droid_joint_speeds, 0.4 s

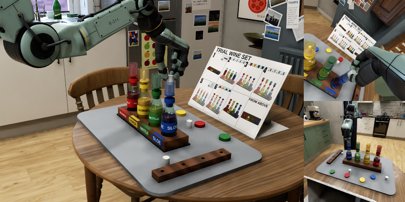R joints 31 20 88 -9 -71 14, 617 -337 265, 0 0 -100, 71 -71 0, 13, tips 20 40 148, 31 71 150, 8 72 150, -13 51 67. Torso joints 833. Base. Camera -453 -532 576, 91 22 -35, 23 -97 0

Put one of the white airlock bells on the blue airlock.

[0.00, 0.00, 0.00, 0.00, 0.00, 0.00, 0.87, -0.001, -0.019, 0.004, 0.002, 0.012, 0.003, 0.000, 0.013, 0.004, 0.000, 0.000, 0.000, 0.000, 0.000, 0.000, 0.000]
